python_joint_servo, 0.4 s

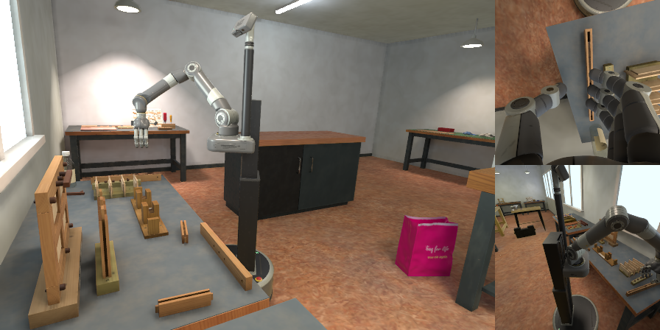R joints 36 39 36 96 -43 64 -111, 625 -85 245, -1 2 -100, -23 97 3, 35, tips 0 -31 175, 30 27 178, 0 27 178, -30 27 178. Torso joints 888. Base. Camera -59 1827 567, -1 -97 -22, -100 0 5
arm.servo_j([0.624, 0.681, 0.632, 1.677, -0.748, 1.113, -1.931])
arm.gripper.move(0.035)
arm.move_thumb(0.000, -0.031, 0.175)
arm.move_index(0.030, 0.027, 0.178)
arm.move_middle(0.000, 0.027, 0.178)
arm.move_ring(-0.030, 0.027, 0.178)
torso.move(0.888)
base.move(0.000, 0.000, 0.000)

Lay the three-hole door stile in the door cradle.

arm.servo_j([0.549, 0.774, 0.609, 1.611, -0.780, 1.086, -1.901])
arm.gripper.move(0.039)
arm.move_thumb(0.000, -0.032, 0.176)
arm.move_index(0.030, 0.030, 0.178)
arm.move_middle(0.000, 0.030, 0.178)
arm.move_ring(-0.030, 0.030, 0.178)
